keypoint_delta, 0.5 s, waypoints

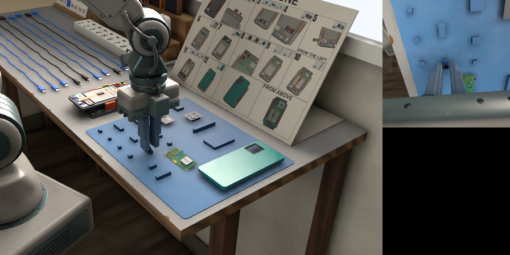R -66 482 763, 1 100 0, 79 -1 62, 12. Camera 509, 2 50 86, 100 -3 0

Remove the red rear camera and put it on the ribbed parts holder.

R486473534506500494495500505
